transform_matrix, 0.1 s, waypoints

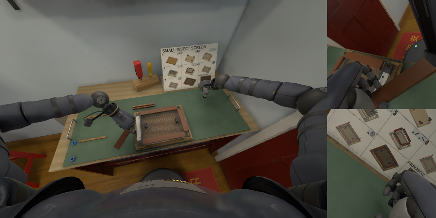R 649 -265 890, 0 0 -100, 98 18 0, 21, tips 17 21 106, 17 72 107, 6 43 74, -10 40 66, -21 40 59. L 371 191 895, 2 3 -100, 44 90 3, 15, tips 17 -26 107, 17 -66 108, 6 -45 62, -10 -43 56, -22 -41 51. Base. Head 0 55. Camera 122 0 1456, 57 0 -82, 0 -100 0
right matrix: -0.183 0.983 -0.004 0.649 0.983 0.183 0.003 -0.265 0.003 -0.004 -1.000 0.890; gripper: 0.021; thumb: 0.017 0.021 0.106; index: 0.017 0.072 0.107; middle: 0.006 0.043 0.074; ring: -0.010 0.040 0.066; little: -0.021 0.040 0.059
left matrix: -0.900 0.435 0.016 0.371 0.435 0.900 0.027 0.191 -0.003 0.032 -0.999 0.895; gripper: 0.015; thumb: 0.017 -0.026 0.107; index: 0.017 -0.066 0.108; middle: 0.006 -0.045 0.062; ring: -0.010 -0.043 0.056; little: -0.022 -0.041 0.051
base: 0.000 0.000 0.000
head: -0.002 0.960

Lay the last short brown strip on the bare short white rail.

right matrix: -0.190 0.982 -0.005 0.708 0.982 0.190 0.001 -0.310 0.001 -0.005 -1.000 0.884; gripper: 0.022; thumb: 0.016 0.022 0.107; middle: 0.006 0.043 0.073; ring: -0.010 0.041 0.066
left matrix: -0.957 0.289 0.016 0.396 0.290 0.957 0.031 0.174 -0.006 0.034 -0.999 0.895; gripper: 0.000; thumb: 0.017 -0.030 0.105; index: 0.018 -0.058 0.105; middle: 0.006 -0.044 0.063; little: -0.021 -0.041 0.052
head: -0.005 0.959
